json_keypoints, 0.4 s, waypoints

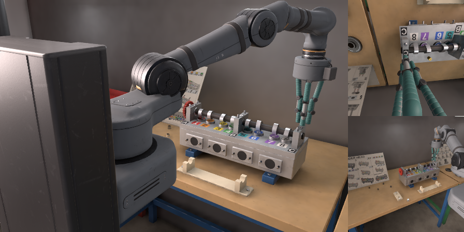R 666 -205 1009, -1 0 -100, -64 77 1, 18. Base. Camera -321 -418 1359, 76 56 -34, 59 -81 0
{"arm": {"points": [667.3, -205.5, 1129.2, 678.1, -219.8, 1009.1, 653.8, -190.7, 1009.4]}, "base": [0.0, 0.0, 0.000]}

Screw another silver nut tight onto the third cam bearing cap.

{"arm": {"points": [649.1, -171.0, 1156.9, 664.9, -184.9, 1036.7, 630.9, -157.2, 1037.0]}, "base": [0.0, -0.1, 0.000]}
